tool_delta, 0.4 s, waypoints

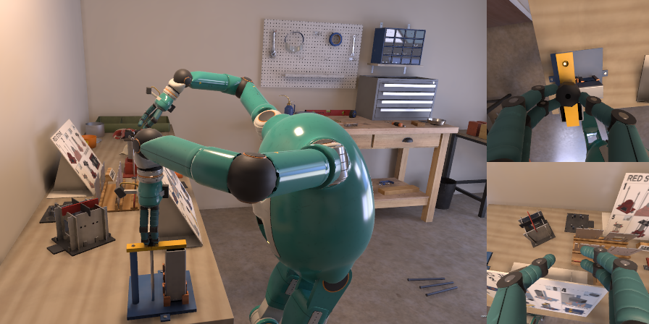R -363 314 1449, -59 77 -25, -38 0 92, 38, tips 0 -28 146, 12 27 147, -12 27 147. L -207 462 867, 1 100 0, -7 0 100, 26, tips 0 23 145, 12 -22 146, -12 -17 145. Base. Camera 1463, 1 29 96, 100 -4 0

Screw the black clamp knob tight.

R501500501500500500501t500500500i500500500m500500500 L504499499500501502505t500503500i500497500m500497500 B500500500
